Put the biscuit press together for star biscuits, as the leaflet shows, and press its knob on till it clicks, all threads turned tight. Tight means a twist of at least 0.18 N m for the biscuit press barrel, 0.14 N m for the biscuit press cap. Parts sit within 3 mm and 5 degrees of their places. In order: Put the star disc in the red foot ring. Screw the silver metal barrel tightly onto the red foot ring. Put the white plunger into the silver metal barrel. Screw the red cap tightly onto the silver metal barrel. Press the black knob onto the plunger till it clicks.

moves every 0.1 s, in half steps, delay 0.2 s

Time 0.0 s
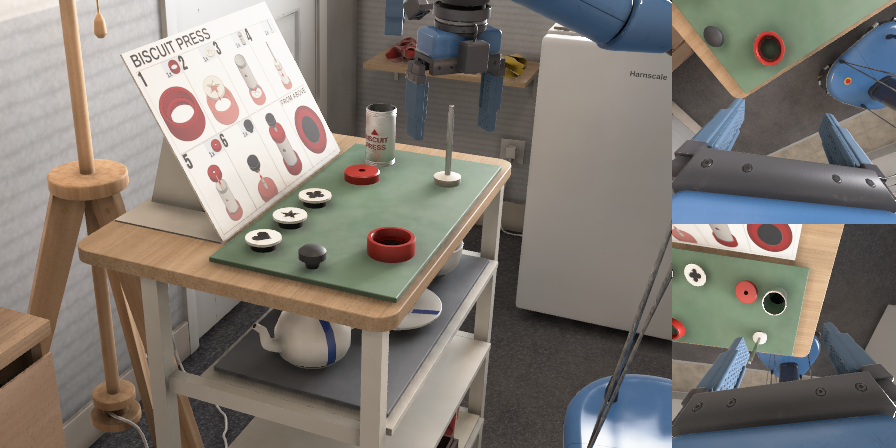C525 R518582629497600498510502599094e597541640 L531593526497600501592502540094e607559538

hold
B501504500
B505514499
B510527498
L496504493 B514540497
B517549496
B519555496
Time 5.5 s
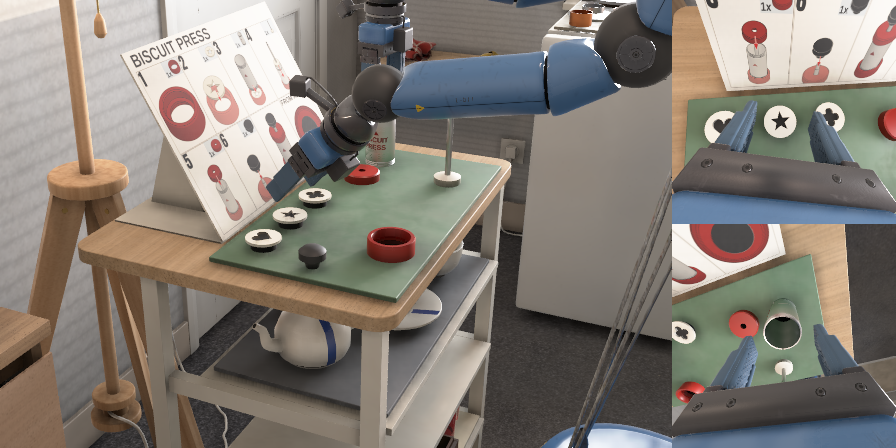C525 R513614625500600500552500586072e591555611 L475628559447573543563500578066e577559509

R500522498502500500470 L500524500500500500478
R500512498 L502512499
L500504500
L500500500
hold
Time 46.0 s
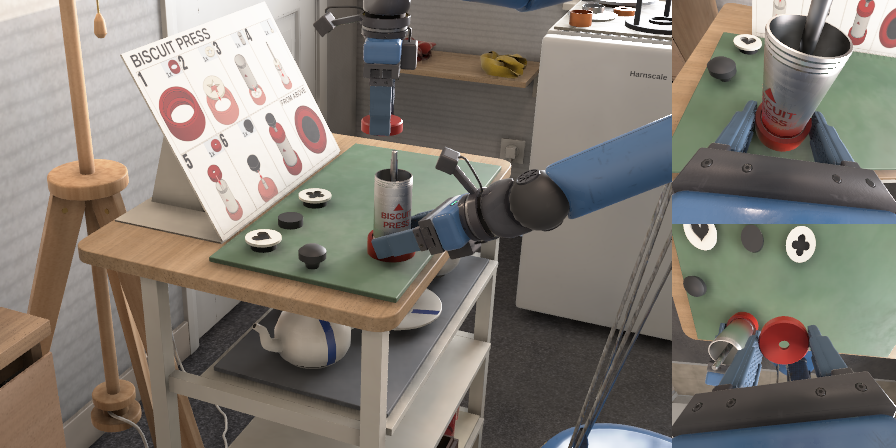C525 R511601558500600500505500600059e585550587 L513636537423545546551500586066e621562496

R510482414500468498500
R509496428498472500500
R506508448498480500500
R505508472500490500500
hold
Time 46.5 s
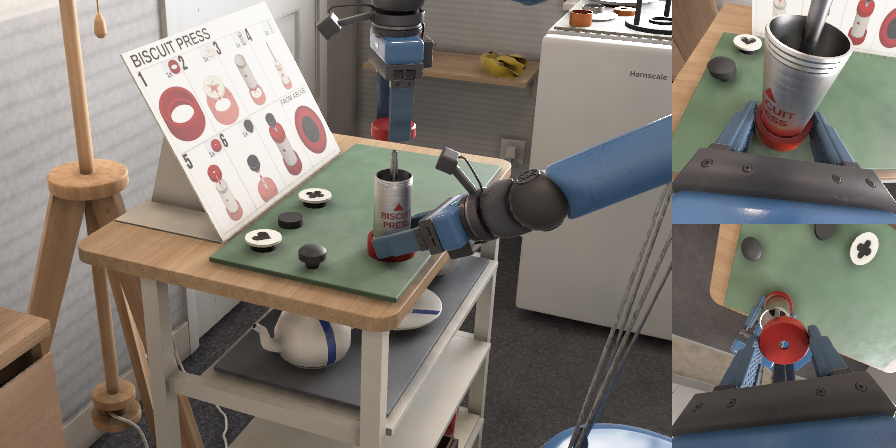C525 R513598537500600500478500597059e582545577 L513636537423545546551500586066e621562496

hold
hold
hold
hold
R498508500
R498514500
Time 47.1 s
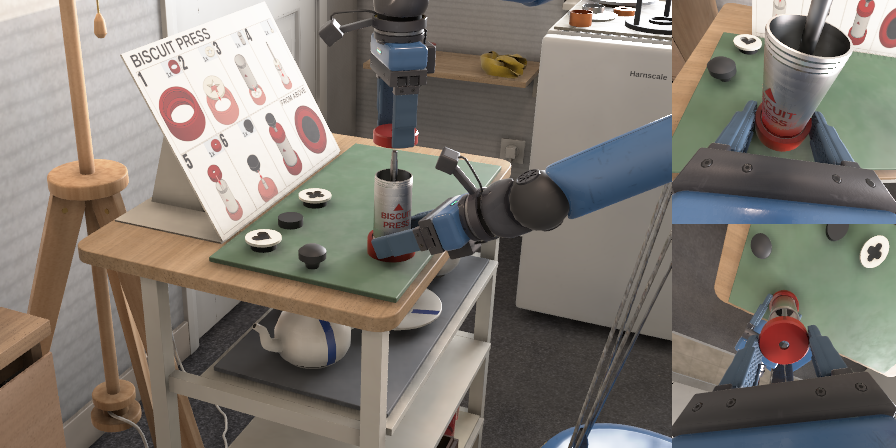C525 R513598536500600500476500597059e582545576 L513636537423545546551500586066e621562496

R498516500
R500516500
R500518500
R500520500
R500524500
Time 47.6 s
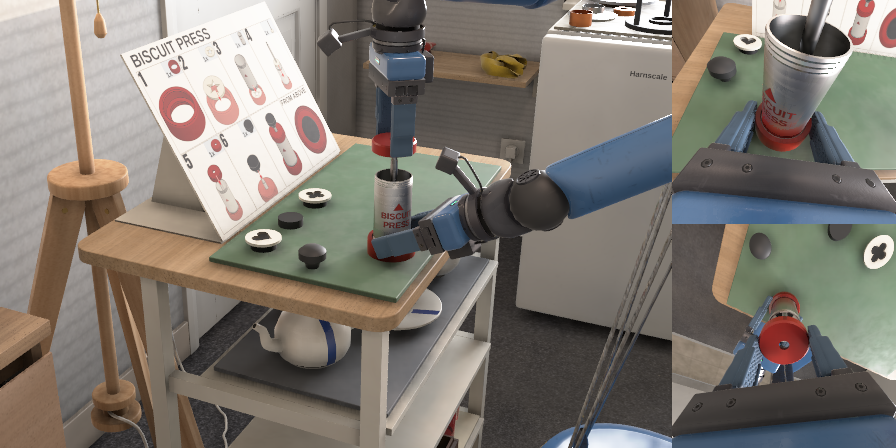C525 R513602536500600500477500597059e582544576 L513636537423545546551500586066e621562496

R502528500
R500526500
R500524500
R500520500
R500514500500506500500
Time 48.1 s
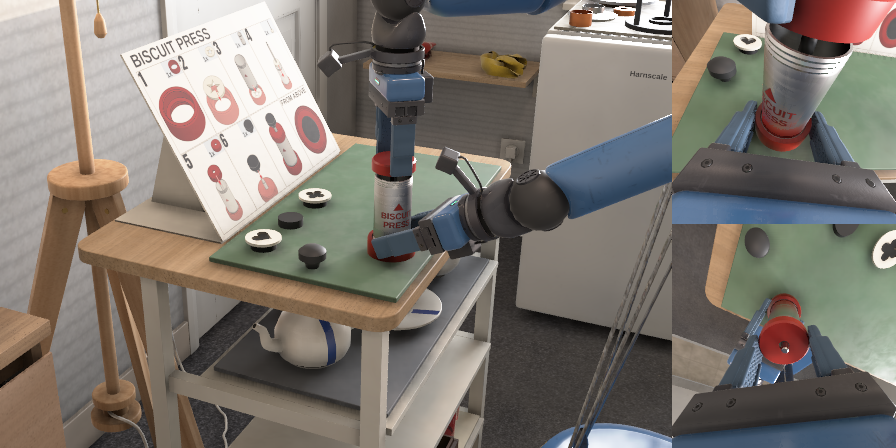C525 R513609536500600500477500597059e582544576 L513636537423545546551500586066e621562496

R500506500500544500500
R502506500500588500500
R500506500500606500500
R500506500500610500500
R500506500500610500500
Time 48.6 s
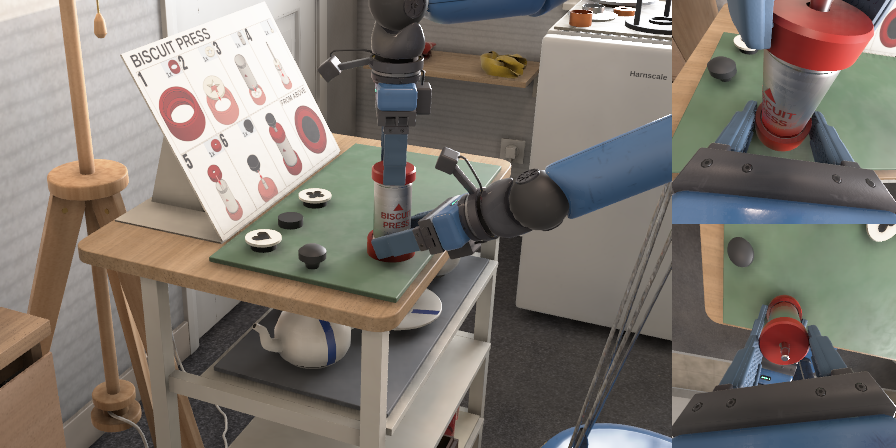C525 R513611536500600500520500598058e581544576 L512636536423545545551500586066e620562496

R500506498500610500500
R500506498500610500500
R500506498500610500500
R500506498500610500500
R499506498500610500500
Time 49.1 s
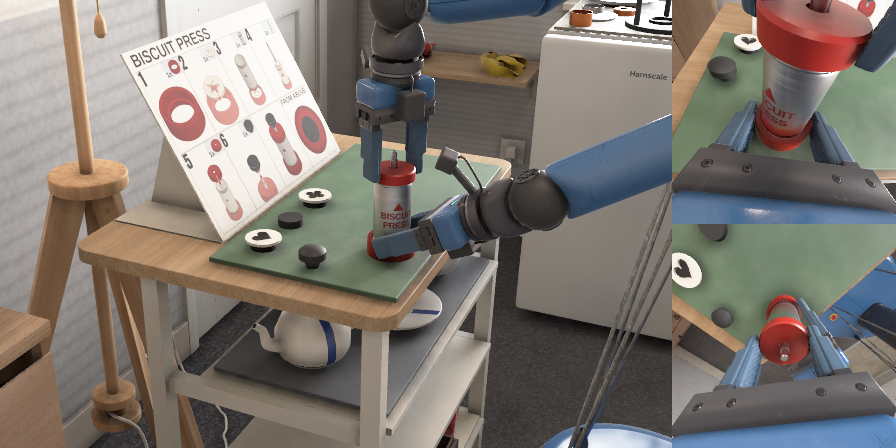C525 R513612536500600500594500533058e582544576 L512636536423545545551500586066e620562496

R499506498498610500500
R499506498498610501500
R499506498500610502500
R497506497500610500500
R496506499498610500500
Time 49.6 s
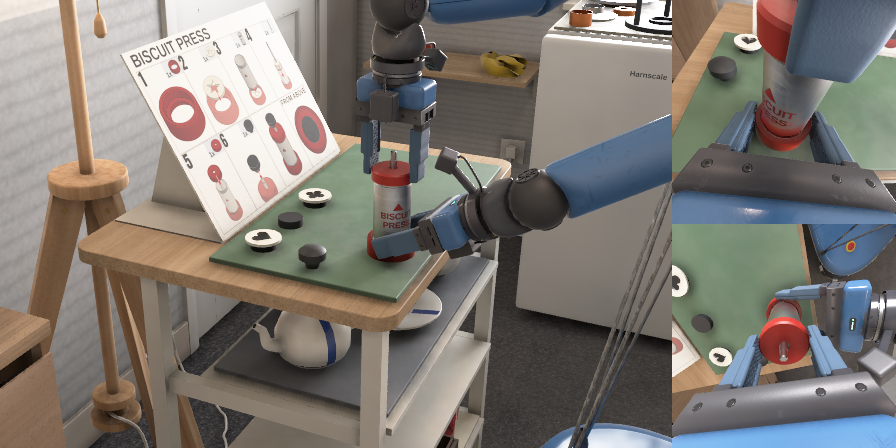C525 R513612536500600500576500435058e582544576 L512636536423546545551500586066e620562496

R498506500498610501500
R498506500500610502500
R496506499500610500500
R496506499500610500500
R498506501500610502500
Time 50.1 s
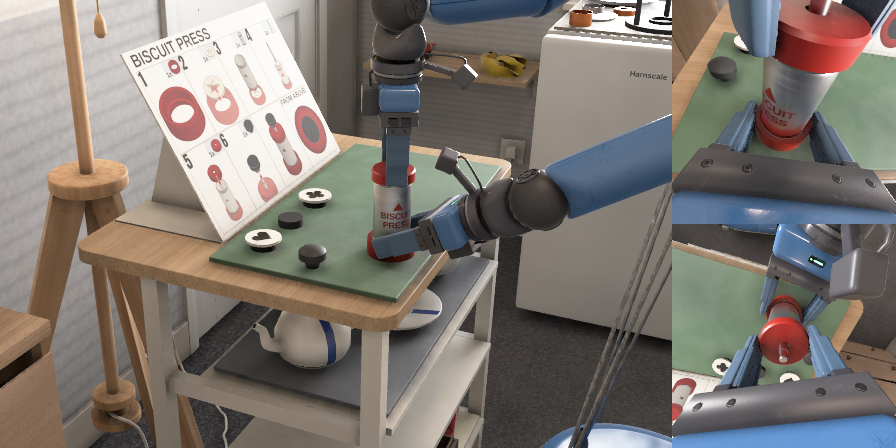C525 R513612536500600500483500401058e582544576 L512636536423546545551500586066e620562496

R498506501500610502500
R498506501500610500500
R498506501500610500500
R498506501500610502500
R500506502500610500500
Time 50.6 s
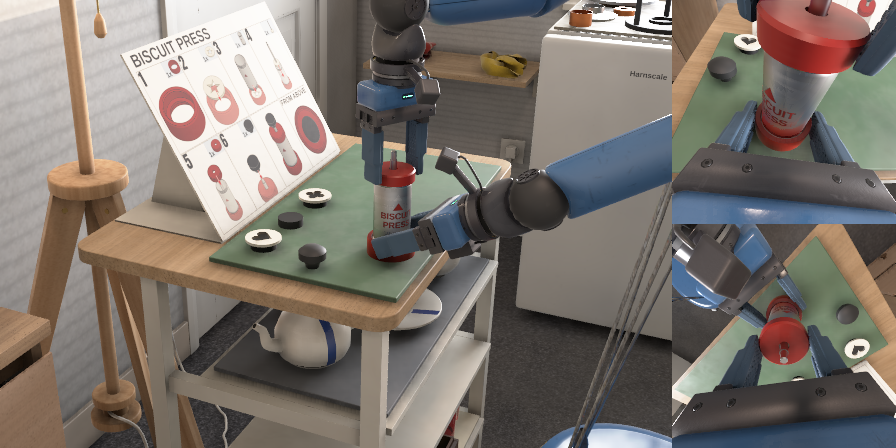C525 R513612536500600500407500464058e581544576 L512636536423546545551500586066e620562496

R500506502500610500500
R500506502500610500500
R500506502500602500500
R500506502500564500500
R500506502500524500500
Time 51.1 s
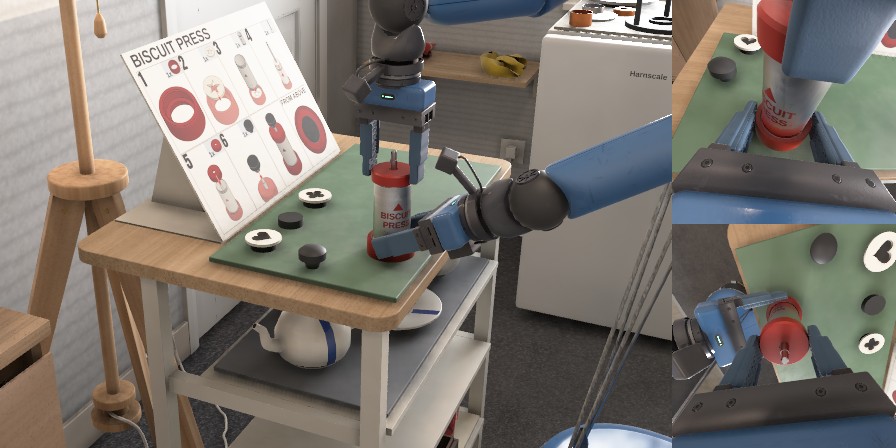C525 R513612536500600500421500561058e581544576 L512636536423545545551501586066e621562496

hold
hold
R501506502500500500513
hold
hold
hold
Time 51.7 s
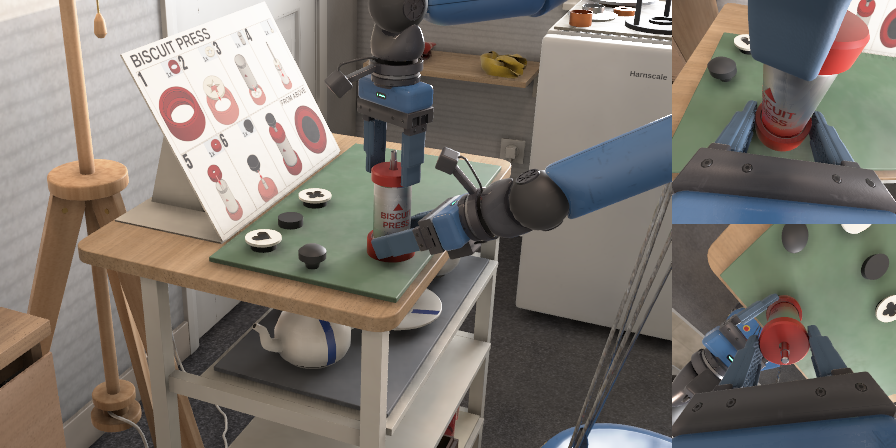C525 R513612536500600500434500575058e581544576 L512636536423545545551501586066e621562496

R500500500
hold
R500498500500494500500
R500498500500458500500
R500500500500420500500
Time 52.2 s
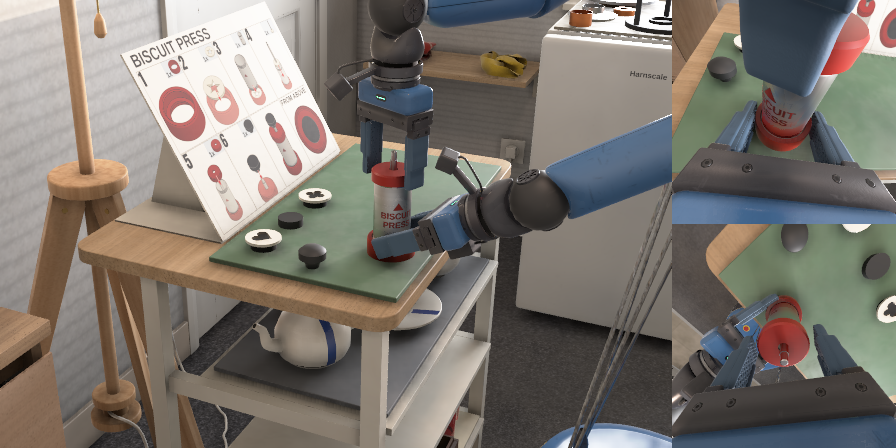C525 R513613536500600500433500574071e581544576 L512636536423545545551501586066e621562496

R502500500500404500500
R502498500500400500500
R500498500500400500500
R500500500500400500500
R500500500500400500500
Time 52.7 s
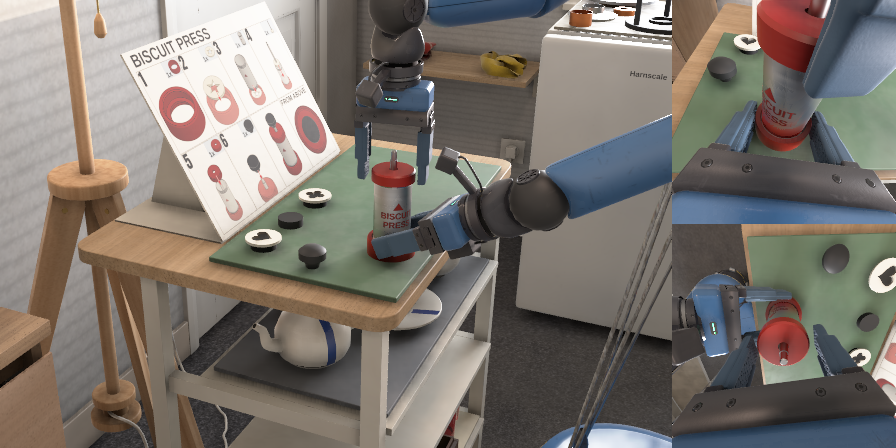C525 R513613536500600500400500506071e581544576 L512636536423545545551501586066e621562496

R502500500500400500500
R500498500500400500500
R500498500500402500500
R500498500500402500500
R502500500500400500500
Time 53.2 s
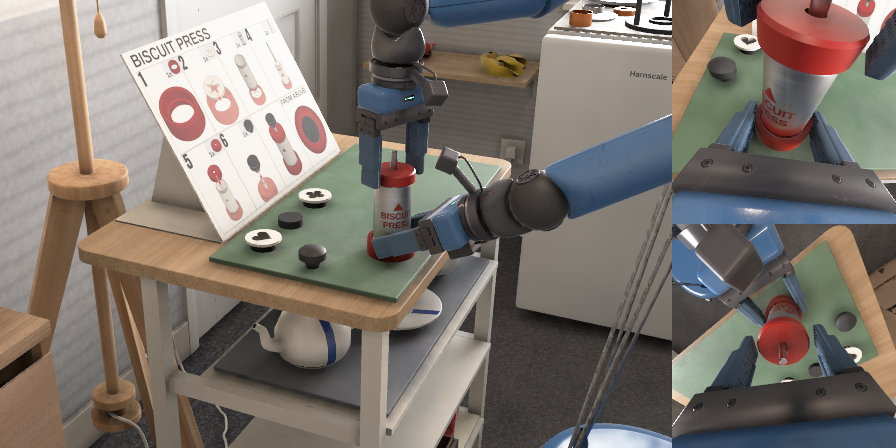C525 R513613536500600500438500422071e582544576 L512636536423545545551501586066e621562496

R500500500500400500500
R500498500500400500500
R500498500500400500500
R500500500500400500500
R500500500500400500500
